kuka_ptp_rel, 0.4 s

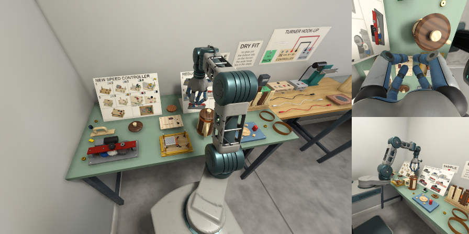R joints 47 -35 11 88 -1 81 -136, 538 -199 211, -1 0 -100, -58 82 1, 24, tips 0 -21 157, 21 0 157, 0 22 157, -21 0 157. Torso joints 574. Base. Camera 15 134 698, 65 -26 -71, -37 -93 0

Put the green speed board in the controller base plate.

PTP_REL {A1 0.53, A2 7.49, A3 6.07, A4 -7.82, A5 0.25, A6 1.62, A7 7.97}
